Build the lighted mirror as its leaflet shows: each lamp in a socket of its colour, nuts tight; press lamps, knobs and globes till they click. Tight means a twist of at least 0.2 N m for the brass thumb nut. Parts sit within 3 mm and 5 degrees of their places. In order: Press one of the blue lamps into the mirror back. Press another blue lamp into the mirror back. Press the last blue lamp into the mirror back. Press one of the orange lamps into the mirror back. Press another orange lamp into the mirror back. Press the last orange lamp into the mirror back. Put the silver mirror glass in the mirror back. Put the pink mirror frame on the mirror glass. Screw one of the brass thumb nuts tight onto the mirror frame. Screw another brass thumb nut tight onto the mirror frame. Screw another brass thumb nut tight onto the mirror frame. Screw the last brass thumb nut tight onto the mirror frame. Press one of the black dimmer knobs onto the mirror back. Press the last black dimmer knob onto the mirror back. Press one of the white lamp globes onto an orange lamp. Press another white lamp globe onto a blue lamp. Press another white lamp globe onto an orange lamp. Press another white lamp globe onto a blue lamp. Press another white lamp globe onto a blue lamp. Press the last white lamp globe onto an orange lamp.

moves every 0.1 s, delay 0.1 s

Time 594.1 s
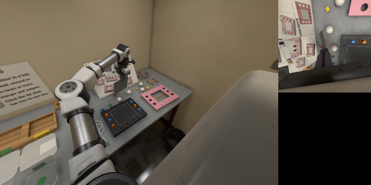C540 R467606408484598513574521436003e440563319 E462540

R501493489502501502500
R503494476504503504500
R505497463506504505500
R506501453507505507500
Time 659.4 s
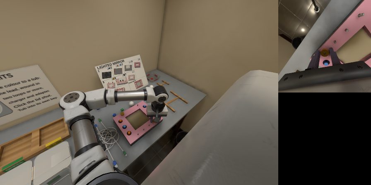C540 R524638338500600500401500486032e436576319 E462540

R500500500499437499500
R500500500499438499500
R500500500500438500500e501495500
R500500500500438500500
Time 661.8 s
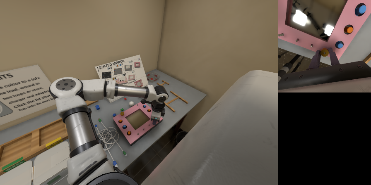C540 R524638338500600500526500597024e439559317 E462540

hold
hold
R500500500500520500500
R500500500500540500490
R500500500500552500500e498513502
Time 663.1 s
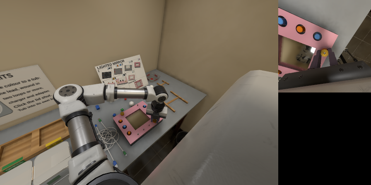C540 R524638338500600500593500463023e437567318 E462540

R501500500500558500500
R501500500500557500500
R501500500500557500500
R501500500501558500500
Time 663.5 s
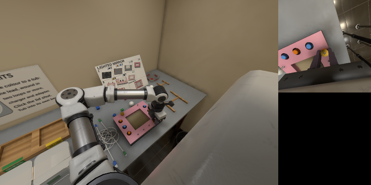C540 R524638338500600500537500407023e436571318 E462540

R501500500501558500500
R501500500500557500500
R501500500500557500500e500508501
R501500500501558500500
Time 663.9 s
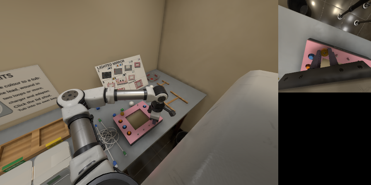C540 R524638338500600500457500410023e436573318 E462540

R501500500501558500500
R501500500500557501500
R501500500500557501500
R500500500500558500500
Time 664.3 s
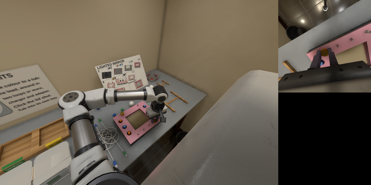C540 R524638338500600500405500470023e436576319 E462540

R500500500500558500500
R500500500500557500500e501509501
R500500500500555500500
R500500500501547500500
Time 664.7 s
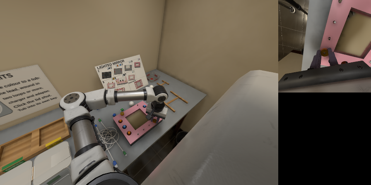C540 R524638338500600500413500549023e436578319 E462540

R500500500501535500514
R500500500500516500509
R500500500500496500500
R500500500500471500500
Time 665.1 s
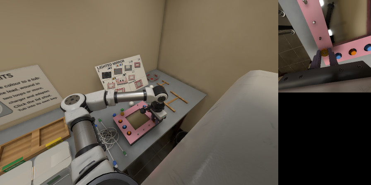C540 R524638338500600500447500585023e436579319 E462540

R500500500500450500500
R500500500500440500500
R500500500500438500500
R500500500500438500500
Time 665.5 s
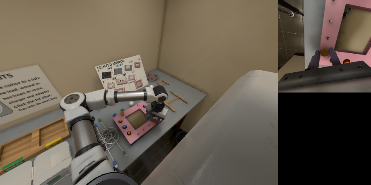C540 R524638338500600500409500541032e436578319 E462540

R500500500500438499500e499498499
R500500500500437499500
R500500500500437499500
R500500500500438500500
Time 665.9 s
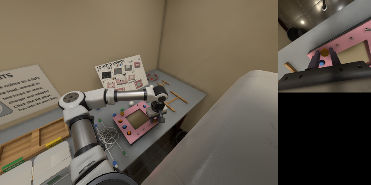C540 R524638338500600500411500455032e436576319 E462540

R500500499500438500500
R500500500500438499500
R500500500500438499500
R500500500500437499500
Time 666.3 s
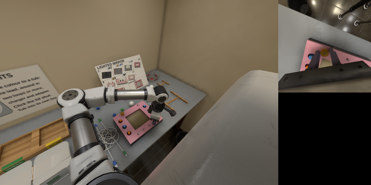C540 R524638338500600500479500402032e436572318 E462540

R500500500500437500500e500496500
R500500500500438500500
R500500500500438499500
R500500500500438499500
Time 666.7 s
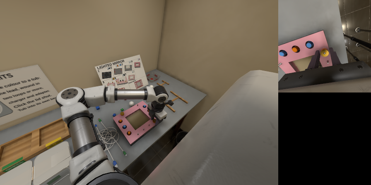C540 R524638338500600500563500422032e436570318 E462540

R500500500500438499500
R500500500500438500500
R500500500500438500500
R500500500500437499500
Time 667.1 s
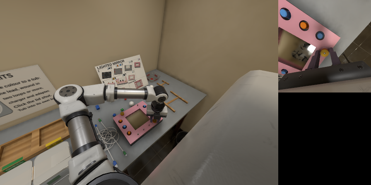C540 R524638338500600500600500500032e437567318 E462540

R500500500500437499500
R500500500500438499500
R500500500500442500485
R500500500500459500500
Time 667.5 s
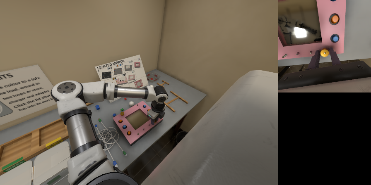C540 R524638338500600500563500578032e438562317 E462540

R500499500500478500500
R500500500499491500500
hold
R500500500500500500500
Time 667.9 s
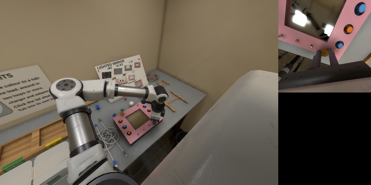C540 R524638338500600500527500596024e438559317 E462540

hold
R500500500500501500490
hold
hold
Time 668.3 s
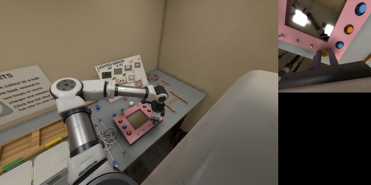C540 R524638338500600500527500596024e438559317 E462540

R500500500500519500500e498507501
R500500500500540500500
R500500500500554500500
R500500500500559500500
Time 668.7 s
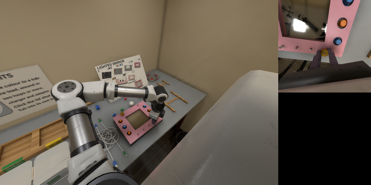C540 R524638338500600500560500580023e438562317 E462540

R500500500500561500500
R500500500500562500500
R500500500501562500500e498512501
R500500500501563500500
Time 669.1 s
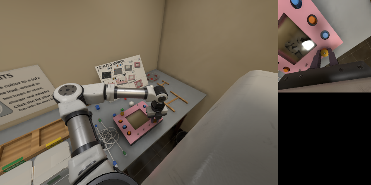C540 R524638338500600500600500506023e437566318 E462540

R500500500500563501500
R500500500500562501500
R500500500500562501500
R500500500501563500500
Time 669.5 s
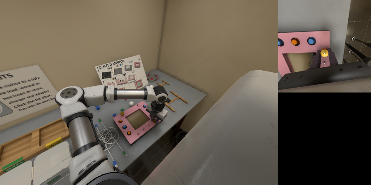C540 R524638338500600500567500426023e436569318 E462540

R501500500501563500500e499510501
R501500500500562500500
R501500500500562501500
R500500500500563501500
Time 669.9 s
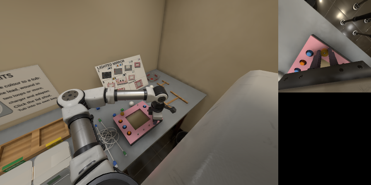C540 R524638338500600500485500401023e436573318 E462540

R500500500500563500500
R500500500500563500500
R501500500500562500500e501507501
R501500500500562500500
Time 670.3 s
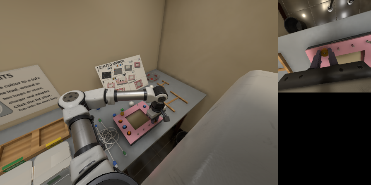C540 R524638338500600500413500450023e436575319 E462540

R500500500500563501500
R500500500500563501500
R500500500500562501500
R500500500501560501500e501506501
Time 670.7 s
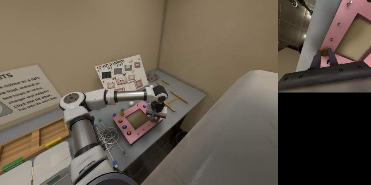C540 R524638338500600500407500536023e436577319 E462540

R500500500501550500500
R500500500500536500514
R500500500500516500509
R500500500500497500500
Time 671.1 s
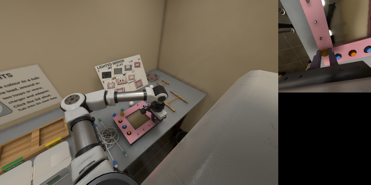C540 R524638338500600500446500584023e436579319 E462540

R500500500500471500500
R500500500500450500500
R500500500500440500500
R500500500500438500500
